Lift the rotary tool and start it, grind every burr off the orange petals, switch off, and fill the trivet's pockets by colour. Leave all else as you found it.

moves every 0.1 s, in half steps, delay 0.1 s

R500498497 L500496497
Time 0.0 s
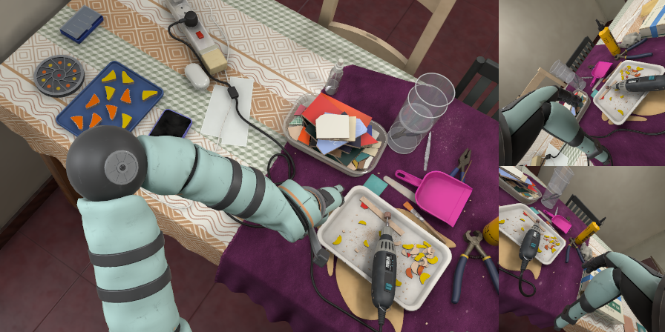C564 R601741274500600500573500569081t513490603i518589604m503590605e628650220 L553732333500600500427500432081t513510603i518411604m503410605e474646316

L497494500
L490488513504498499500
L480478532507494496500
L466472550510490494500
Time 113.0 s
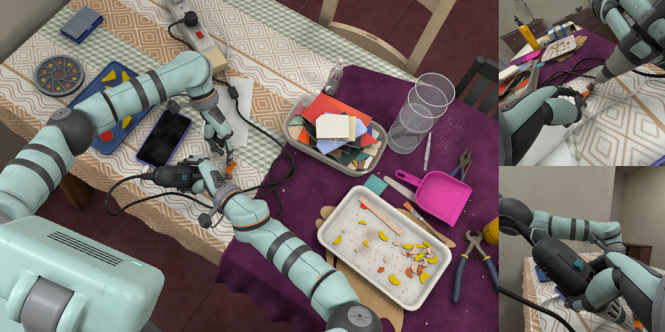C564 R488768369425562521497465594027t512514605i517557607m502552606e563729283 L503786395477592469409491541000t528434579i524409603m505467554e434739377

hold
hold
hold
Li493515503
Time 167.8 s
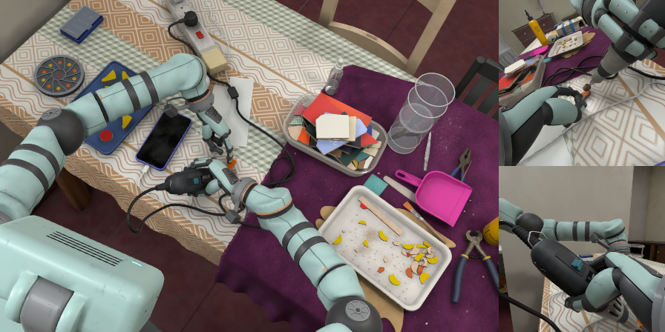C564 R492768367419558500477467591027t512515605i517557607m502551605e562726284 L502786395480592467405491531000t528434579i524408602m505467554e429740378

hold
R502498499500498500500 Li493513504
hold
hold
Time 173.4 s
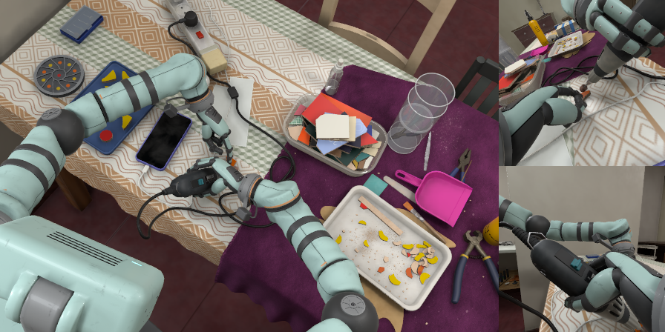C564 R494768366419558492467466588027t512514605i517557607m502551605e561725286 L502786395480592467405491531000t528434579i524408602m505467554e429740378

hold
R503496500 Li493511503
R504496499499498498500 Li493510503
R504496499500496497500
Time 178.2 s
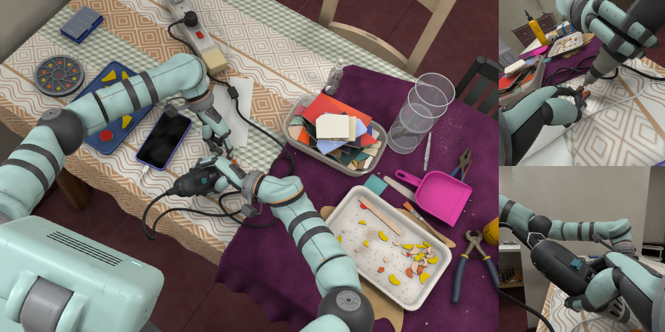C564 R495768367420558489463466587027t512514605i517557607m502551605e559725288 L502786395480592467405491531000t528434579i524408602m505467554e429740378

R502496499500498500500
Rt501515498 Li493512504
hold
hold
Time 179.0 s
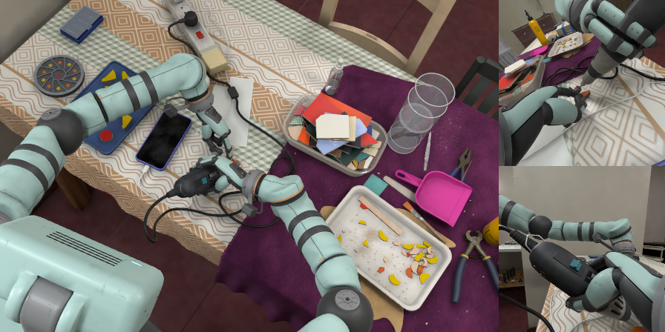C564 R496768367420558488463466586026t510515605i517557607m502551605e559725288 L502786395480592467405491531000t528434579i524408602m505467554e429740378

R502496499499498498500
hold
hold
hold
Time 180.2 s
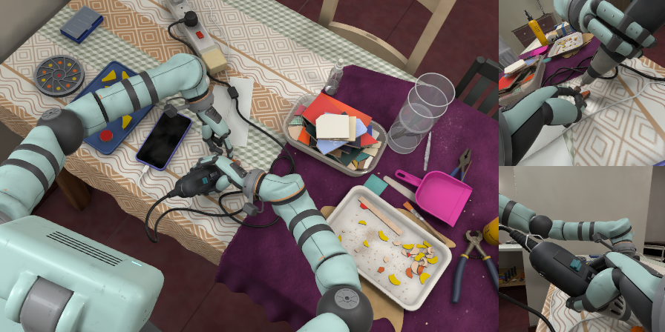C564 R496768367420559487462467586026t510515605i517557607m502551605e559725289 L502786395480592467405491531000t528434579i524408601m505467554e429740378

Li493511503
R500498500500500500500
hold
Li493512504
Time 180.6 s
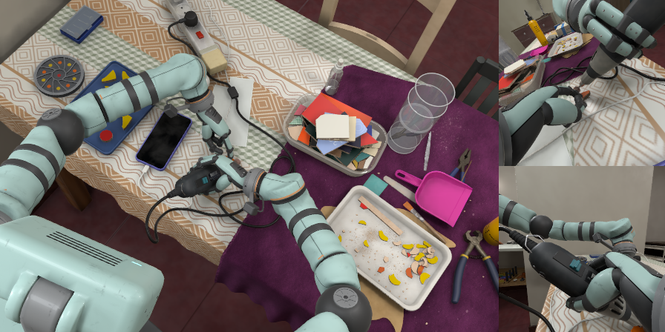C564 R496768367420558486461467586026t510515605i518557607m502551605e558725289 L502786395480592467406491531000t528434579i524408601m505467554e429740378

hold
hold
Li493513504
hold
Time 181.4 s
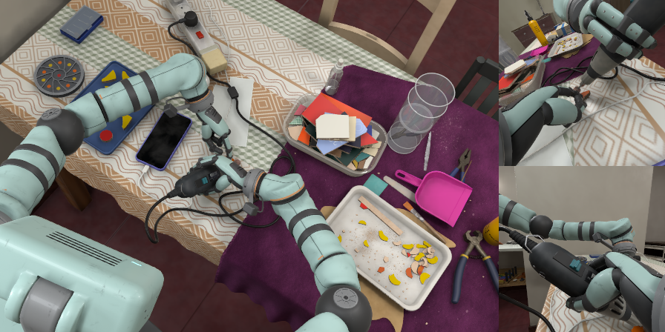C564 R496768367420558487461467586026t510515605i517557607m502551605e558725289 L502786395480592467406491531000t528434579i524408602m505467554e429740378

hold
hold
hold
Li493513503
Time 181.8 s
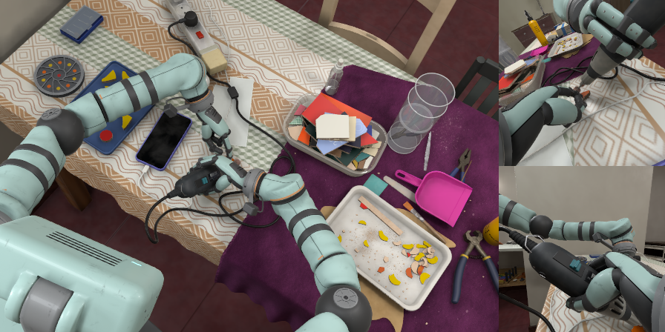C564 R496768367420558487461467586026t510515605i517557607m502551605e558725289 L502786395480592467406491531000t528434579i524408602m505467554e429740378

hold
hold
hold
hold
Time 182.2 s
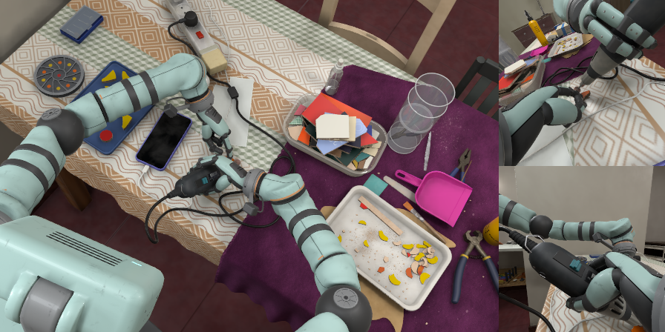C564 R496768367420558487461467586026t510515605i517557607m502551605e558725289 L502786395480592467405491531000t528434579i524408602m505467554e429740378

hold
Li494512503
hold
hold
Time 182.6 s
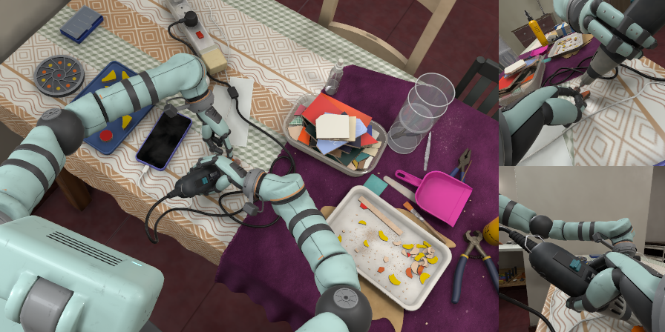C564 R496768367420558487461467586026t510515605i518557607m502551605e558725289 L502786395480592467405491531000t528434579i524408602m505467554e429740378

hold
hold
hold
hold
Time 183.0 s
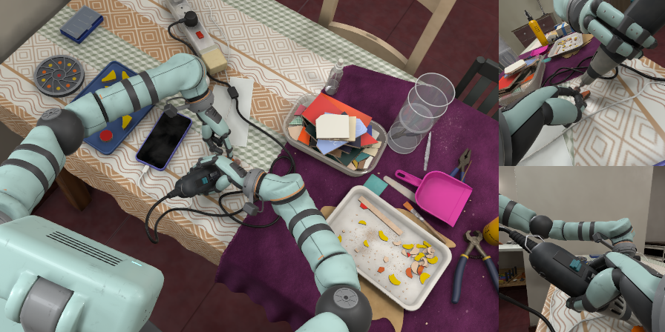C564 R496768367420558487461467586026t510515605i517557607m502551605e558725289 L502786395480592467405491531000t528434579i524408602m505467554e429740378

hold
hold
R504494499
R507490496
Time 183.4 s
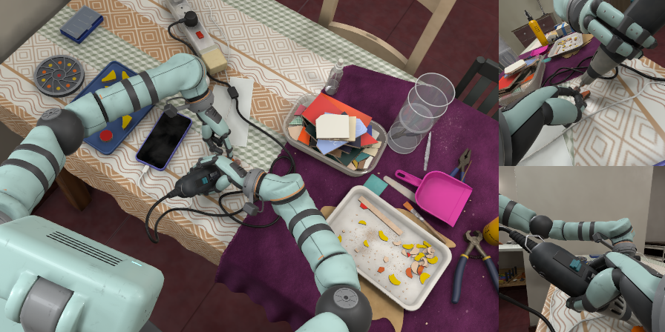C564 R496768367420558487461467586026t510515605i517557607m502551605e558725289 L502786395480592467405491531000t528434579i524408602m505467554e429740378

R515484487
R526478478499500498500
R537472463497502497500
R547466450495502497500 L495516497i493513503
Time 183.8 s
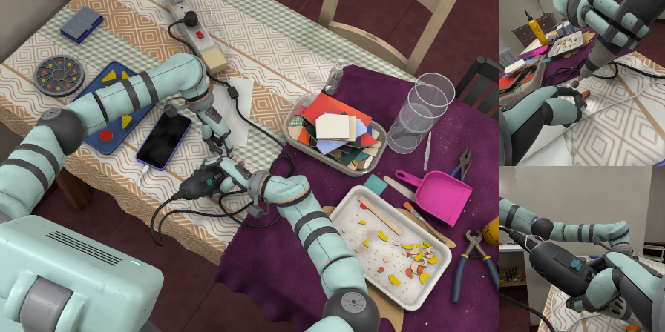C564 R500765363420559487461467586026t509515605i517557607m502551605e564721284 L502786395480592467405491531000t528434579i524408602m505467554e429740378

R554462443493500495500 L495506497
R557460441493500495500 L495494497
R556460439495500494500 L496482495506490508500
R553460436495500494500 L500474494508480506500i496509502
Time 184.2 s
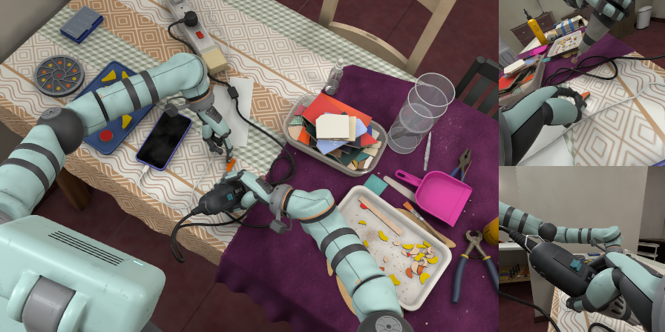C564 R512758351422561486462472588026t509515605i518557607m502551605e574710271 L502785395478592468405488530000t528434579i520415604m505467554e427739379

R549460437495500494500 L505476490512464505500i501498500
R546464443493500495500 L511484485517450504500i505491498
R536472459495500497500 L514492486518444503500i506491498
R523484475 L514494488517444501500i505492498
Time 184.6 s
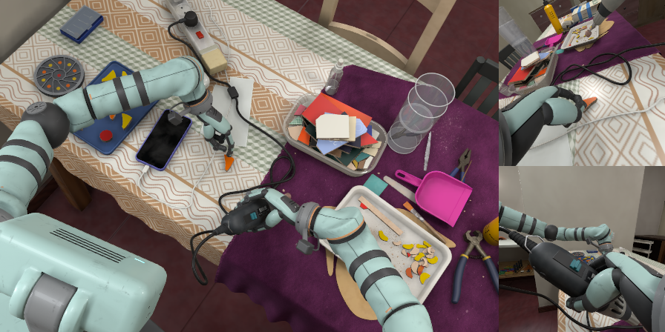C564 R522751339424563484462477590026t509515605i518557607m502551605e579702259 L504781393484595472401483499000t528434579i521414604m505467554e418738380

R511490488499500498500 L514494488516444500500
R503494495 L515494487516444500500
L515494487517444501500
L515492487517442501500
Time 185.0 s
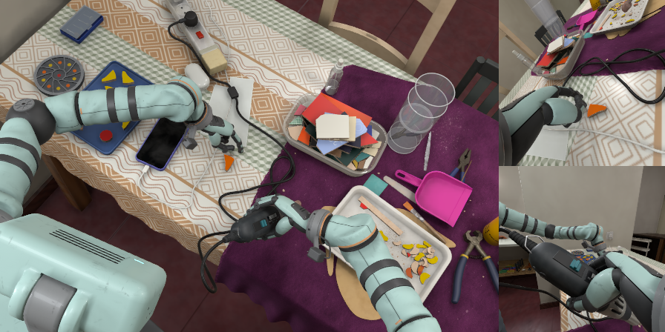C564 R525750336425564484462478590026t509515605i518557607m502551605e580701257 L507781391493597478409485462000t528434579i524408602m505467554e415736381

L515492487517442501500e530510495
L517492486517442501500
L517494486517444501500
L515494487517446501500
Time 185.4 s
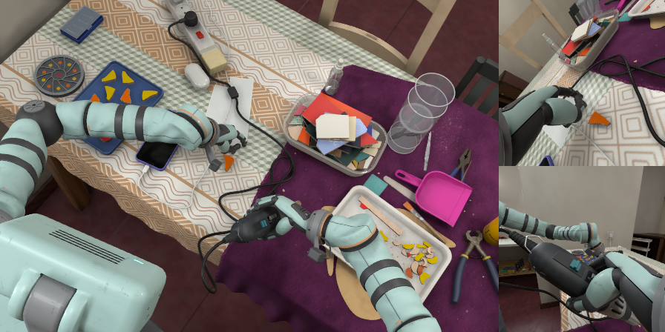C564 R525750336425564483462478590026t509515605i518557607m502551605e580701257 L511780389499600491438492422000t528434579i524408602m505467554e423738380

L514494488514454501500
L509496489508466501500
L503496495506482500500
hold
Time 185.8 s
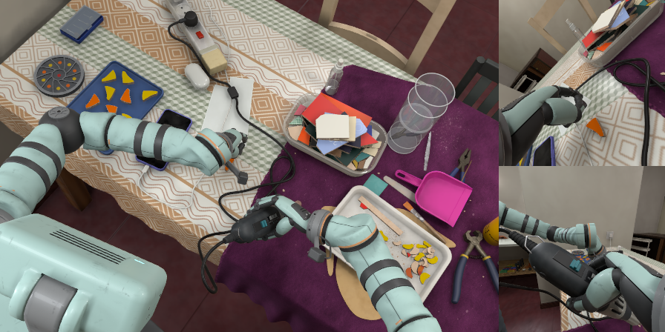C564 R525750336425564483462478590026t509515605i518557607m502551605e580701257 L514779387500600499463499407000t528434579i524408602m505467554e431739378

hold
hold
hold
R497496497
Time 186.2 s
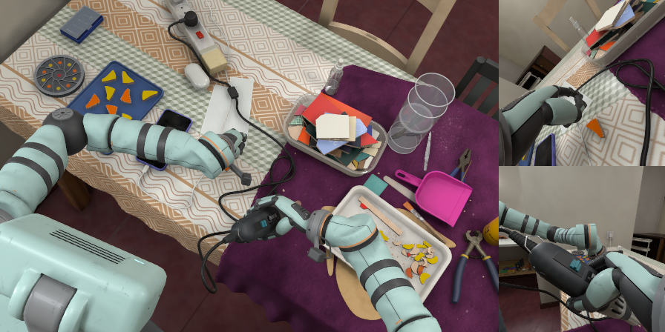C564 R525750336425564483462478590026t509515605i518557607m502551605e579701257 L514779387500600500466500406000t528434579i524408602m505467554e432739378

R496496498
hold
hold
hold
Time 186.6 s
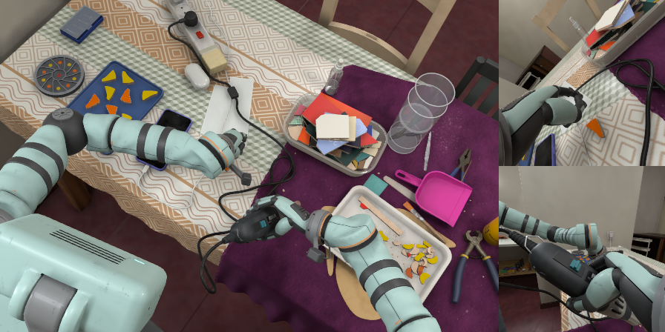C564 R524750336425564483462478590026t509515605i518557607m502551605e579701257 L514779387500600500465500406000t528434579i524408602m505467554e432739378

hold
L505496506500492500500
L514496517500486500500
L526498528500478500500
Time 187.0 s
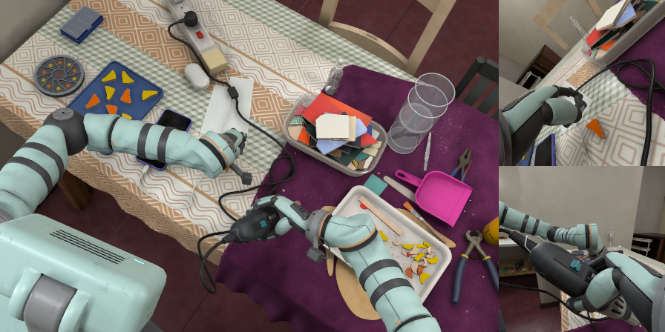C564 R524750336425564483462478590026t509515605i518557607m502551605e579701257 L515779388500600500468500405000t528434579i524408602m505467554e433739377

L532496538500472500500
L527496532500476500500
L518496521502482499500
L508496509
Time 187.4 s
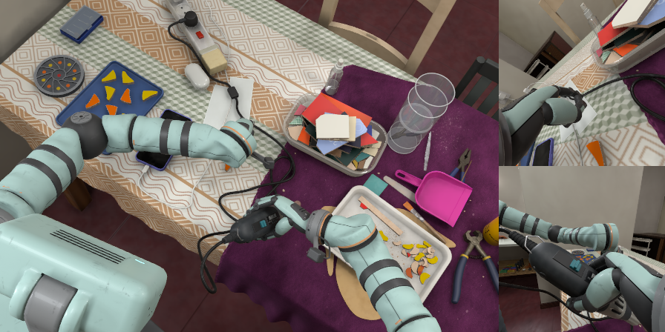C564 R525750336425563483462478590026t509515605i518557607m502551605e579701257 L522780396499600499486499401000t528434579i524408602m505467554e443738374

L500496503
L497496500
hold
hold
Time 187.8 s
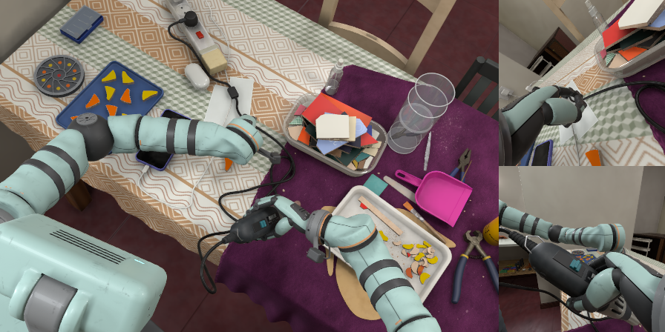C564 R524750336425564483462478590026t509515605i518557607m502551605e580701257 L522779397500600500489500401000t528434579i524408602m505467554e444738374

L495496497499504498500
L492496496496512498500
L486498499493526498500
L479498500490538498500
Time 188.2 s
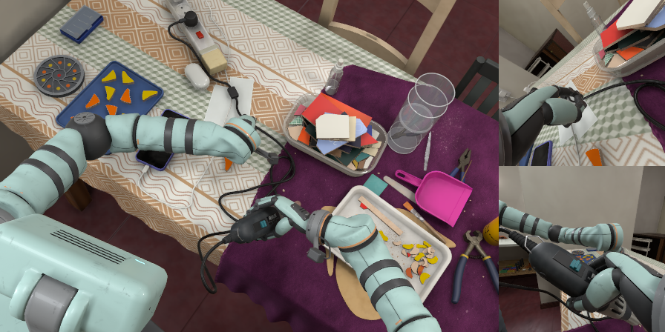C564 R525750336425563483462478590026t509515605i518557607m502551605e580701257 L522779396500600498482498402000t528434579i524408602m505467554e440738376

L473498499487546498500
L473498499486550496500
L473500499486552496500
L476500499486552496500
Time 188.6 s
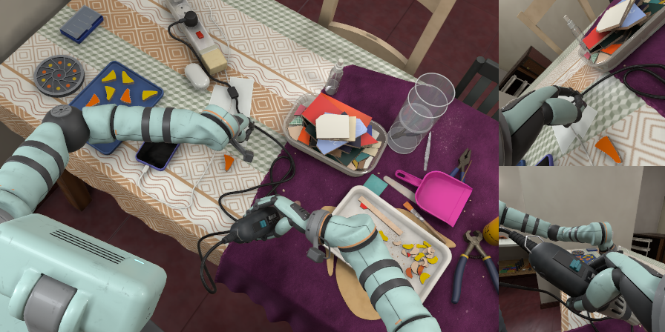C564 R524750336425564483462478590026t509515605i518557607m502551605e580701257 L516780396500599489449490415000t528434579i524408602m505467554e427737379

L475500498485552494500
L475498498485552494500
L475498498486552496500
L473500499487552498500
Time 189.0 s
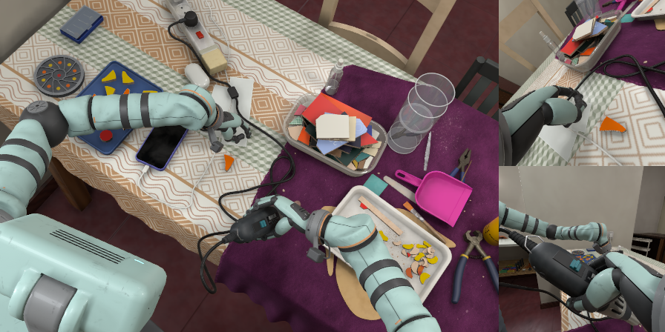C564 R524750336425564483462478590026t509515605i518557607m502551605e580701257 L512780396498598480423485438000t528434579i524408602m505467554e421737380

L476500499486552496500
L477500498485552497500
L476500497485552497500
L476500497486552496500
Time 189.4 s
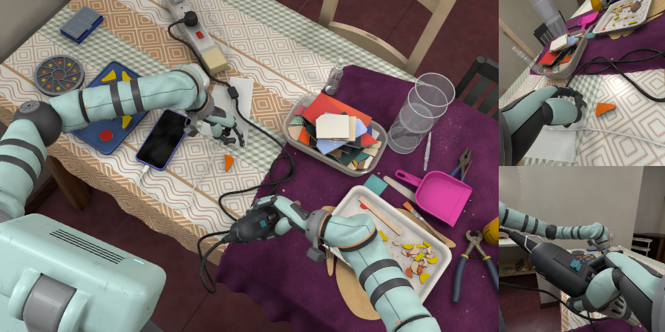C564 R524750336425564483462478590026t509515605i518557607m502551605e579701257 L506781396489595471404483480000t528434579i524408602m505467554e419738380

L476500497489552496500
L476498497489548496500
L483498496490538498500
L489498496494526500500
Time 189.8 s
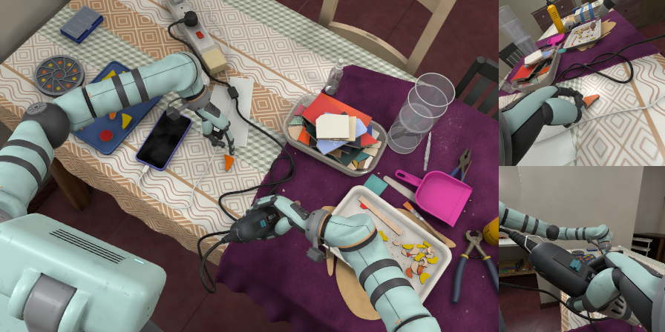C564 R524750336425564483462478590026t509515605i518557607m502551605e579701257 L501782396481593468402485514000t528434579i524408602m505467554e423738380

L492496496497514500500
L496496498
hold
hold
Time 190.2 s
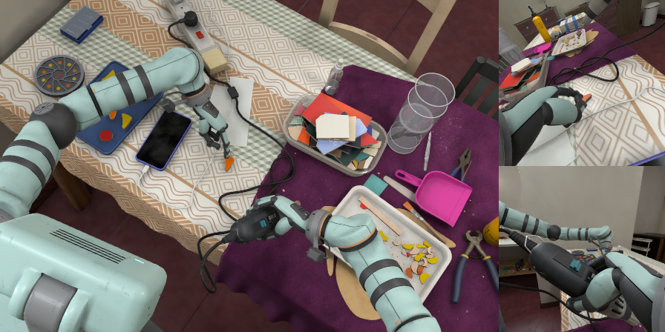C564 R524750336425564483462478590026t509515605i518557607m502551605e579701257 L500782396478592467405487527000t528434579i524408602m505467554e426738379

hold
hold
hold
hold
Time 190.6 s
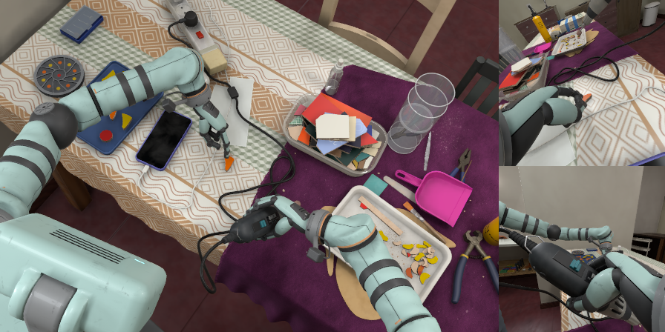C564 R524750336425564483462478590026t509515605i518557607m502551605e579701257 L500782396478592467405486527000t528434579i524408602m505467554e426738379

hold
hold
hold
R490498506501502502500 L499504496
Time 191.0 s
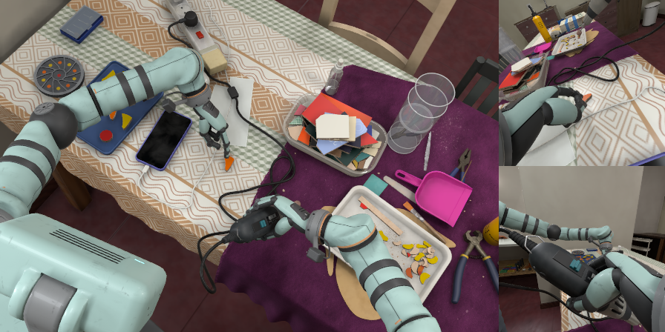C564 R524750336425564483462478590026t509515605i518557607m502551605e579701257 L500782396478592467405486526000t528434579i524408602m505467554e426738379

R476502518501506504500 L499514496
R456506535502510506500 L500516497498498501500
R441512548504514507500 L500514497
R433514557503516510500 L500514497
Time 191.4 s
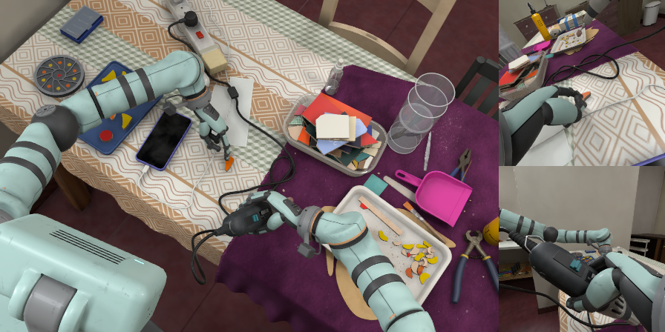C564 R519751341422561487466476591026t509515605i518557607m502551605e579704261 L500785395478592467404486526000t528434579i524408602m505467554e427739379

R430516560503518510500 L497512497
R431518558503518510500 L497514497i498500500
R434518556503516510500 L497514497i497503501
R445520549502512506500 Li496505502
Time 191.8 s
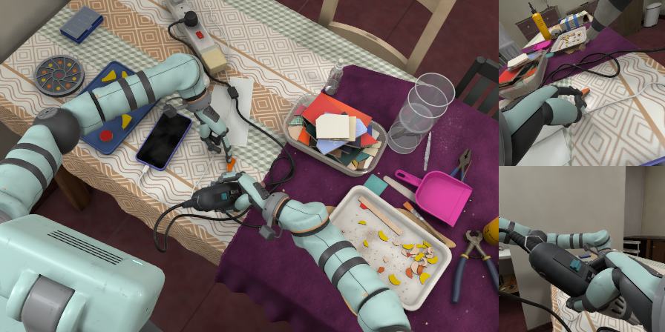C564 R502756356416554499481472594026t509516605i518557607m502551605e572717274 L500787395479592466404488526000t528434579i528403600m505467554e427740378

R456522538503508503500 L496510498
R466524528 Li495508504
R474524522 L497508497i494508504
R482516516 Li493509504
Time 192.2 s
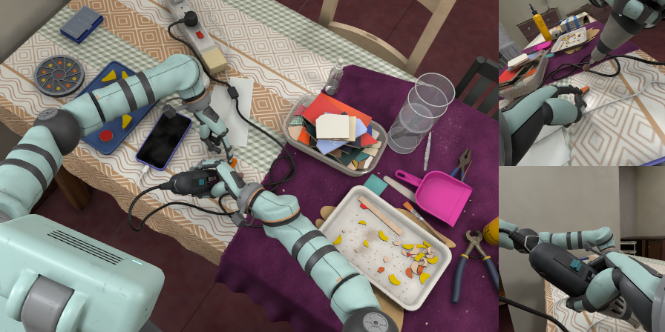C564 R494761364415552503485470594026t509516605i518557607m502551605e567723280 L500787395480592466404489526000t528434579i530401599m505467554e427740378

R489508509 Li492509504
R497502503 Li492510504
R500498500 L497508497504500507500i491512505
Li491513505
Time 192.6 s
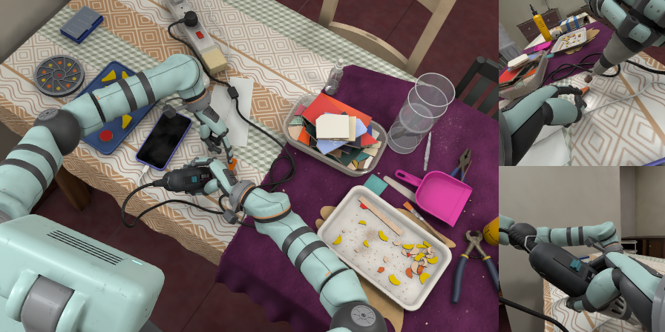C564 R491765366415552504486470594026t509516605i518557607m502551605e564726282 L501787395480592465404489526000t528434579i529402599m505467554e428740378

Li490514505
Li490513504
Li490513504
Li489513504
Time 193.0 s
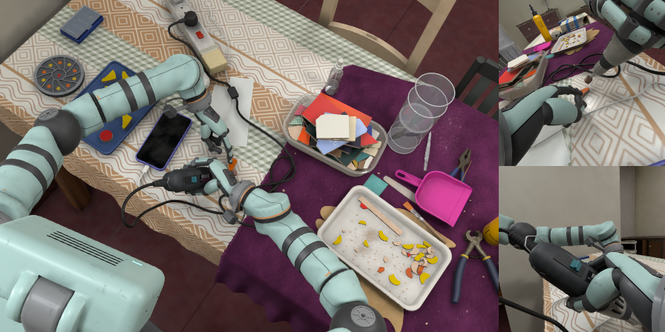C564 R491765366415552504486470594026t509516605i518557607m502551605e564726282 L501787395480592466404489526000t528434579i528403600m505467554e428740378

R503494500
Li489514505
Li489515505
Li488515505
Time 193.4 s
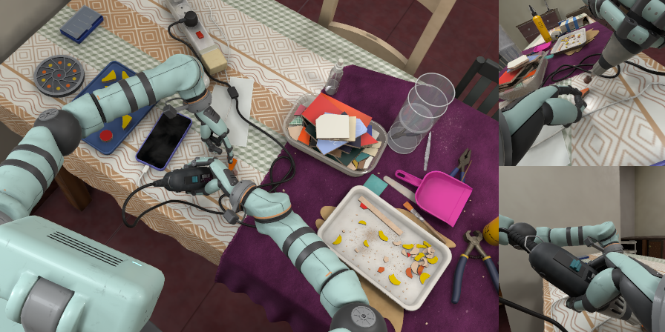C564 R492765366415552504486470594026t509516605i518557607m502551605e564726282 L501787395480592466404489527000t528434579i527404600m505467554e428740378

Li488516505
Li489517505
R500498500 Li490518505
R503504500500494500500 Li490519505
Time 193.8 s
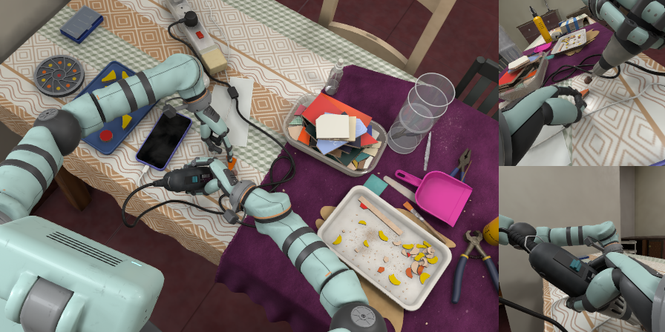C564 R491765366415552504486470594026t509516605i518557607m502551605e564726282 L501786395481592466404490526000t528434579i524405601m505467554e428740378

R506508500499490498500 L493514501i491519505
R506508500500490497500 Li491520505
R501504502500492497500
R498502501
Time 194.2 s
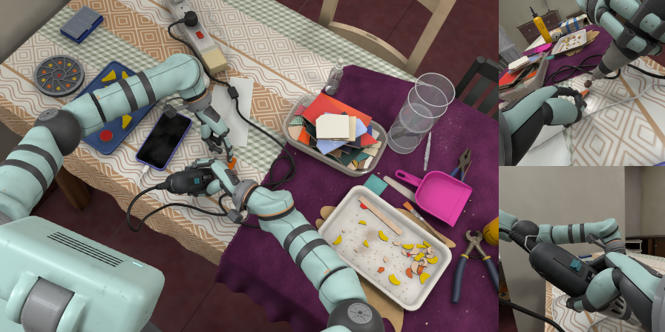C564 R492767366415553498479470593026t509515605i518557607m502551605e562726284 L501786395481592466404490527000t528434579i524406601m505467554e428740378

R497498503
R497498503500500500500
hold
R500496500
